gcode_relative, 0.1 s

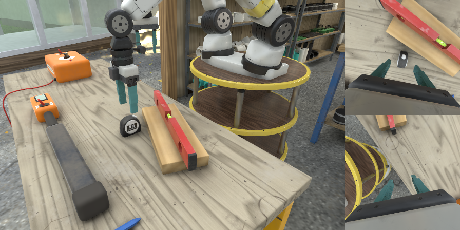R 449 -234 211, 0 0 -100, 94 -35 0, 60. L 695 46 115, 0 0 -100, 0 100 0, 75. Camera 972 694 453, -51 -71 -49, -81 59 -2

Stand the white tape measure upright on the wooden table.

T2 G91 G1 X0.4 Y0.1 Z-12.3 A0.0 B0.0 C0.0 S72.3
